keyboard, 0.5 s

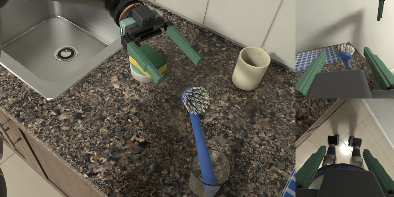R 102 391 -52, 0 100 0, 12 0 -99, 80. L 66 398 391, 56 11 -82, -82 -2 -57, 80. Camera 634, 2 78 62, 100 -3 0

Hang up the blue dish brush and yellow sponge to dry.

L> a3 r21 w4
